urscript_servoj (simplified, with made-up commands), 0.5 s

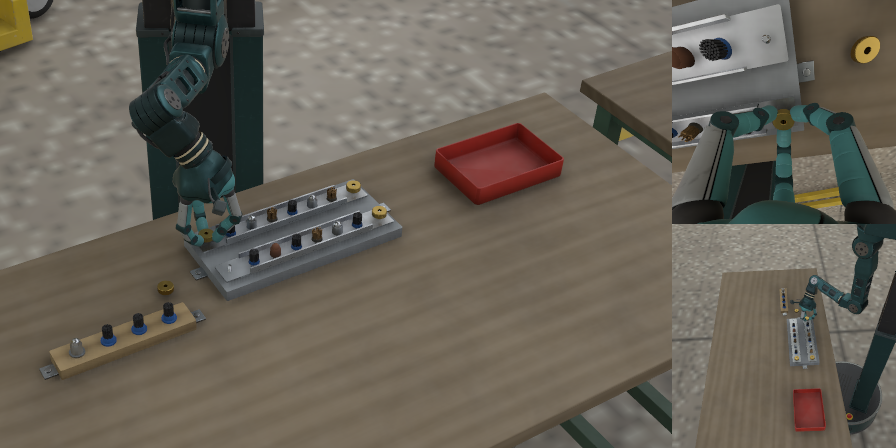R joints 14 -9 111 41 -100 98, 334 8 46, 0 0 -100, -24 -97 0, 19, tips 0 -18 152, 15 9 152, -16 9 152. Torso joints 813. Base. Camera 1784 60 1229, -77 9 -63, 8 100 4
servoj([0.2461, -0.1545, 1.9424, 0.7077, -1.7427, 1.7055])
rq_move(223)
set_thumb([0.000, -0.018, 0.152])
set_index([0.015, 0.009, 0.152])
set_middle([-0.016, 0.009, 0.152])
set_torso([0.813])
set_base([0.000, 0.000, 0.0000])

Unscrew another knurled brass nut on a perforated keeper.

servoj([0.2377, -0.2082, 1.9921, 0.6663, -1.5672, 1.9114])
rq_move(213)
set_thumb([0.000, -0.021, 0.152])
set_index([0.018, 0.010, 0.152])
set_middle([-0.018, 0.011, 0.152])
set_base([0.000, 0.000, 0.0001])
